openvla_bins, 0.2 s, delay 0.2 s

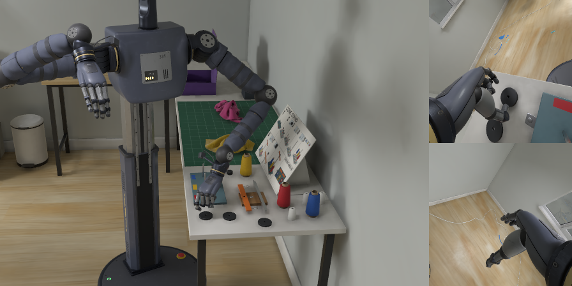R -345 -108 1498, -2 91 42, 49 38 -79, 96, tips 15 -12 123, 21 106 124, 4 106 125, -13 107 122, -28 104 102. L -37 254 1995, -2 91 42, 59 -33 73, 38, tips 15 -11 114, 15 -83 115, 6 -44 74, -10 -40 66, -21 -39 60. Base. Camera 1903, 2 -91 -42

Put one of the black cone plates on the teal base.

128 128 128 128 128 128 255 128 128 128 128 128 128 128 128 128 128 128 128 128 128 128 129 141 134 128 128 128 100 128 128 128 128 128 128 128 128 128 128 128 128 128 128 128 128 128 128
